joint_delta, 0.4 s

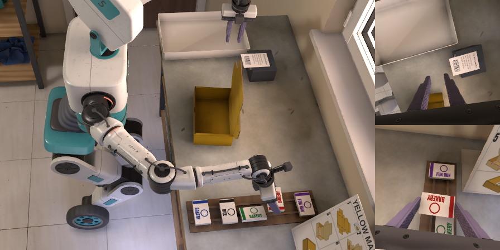R joints 96 51 -93 59 89 -70 8, 665 -446 77, 41 0 -91, 1 -100 0, 89. L joints 111 25 -92 59 -77 105 -58, 567 203 203, 1 0 -100, 100 -6 1, 35. Torso joints 209. Base. Camera 203 -1147 1613, 9 55 -83, 100 -5 7

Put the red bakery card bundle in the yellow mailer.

R552628500787517462507494 L500501500502500499501500
